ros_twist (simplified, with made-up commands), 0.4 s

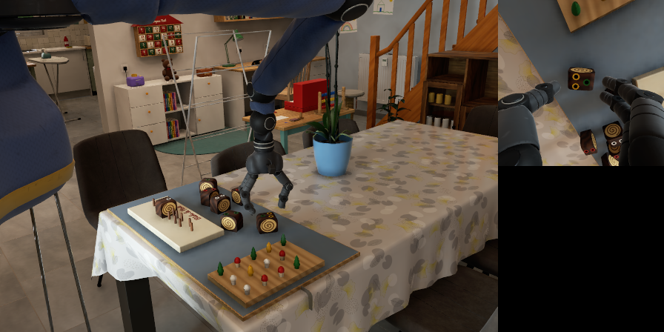R 765 -305 101, 1 0 -100, -54 84 -1, 73, tips 0 -49 177, 15 47 178, -15 47 178. Camera -398 -737 670, 87 36 -34, 37 -93 -4

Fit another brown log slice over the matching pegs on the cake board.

twist: {linear: {x: 0.001, y: -0.001, z: -0.113}, angular: {x: 0.00, y: 0.00, z: 0.00}}
gripper: {position: 0.073}
thumb: {thumb_x: 0.000, thumb_y: 0.000, thumb_z: 0.000}
index: {index_x: 0.000, index_y: 0.000, index_z: 0.000}
middle: {middle_x: 0.000, middle_y: 0.000, middle_z: 0.000}
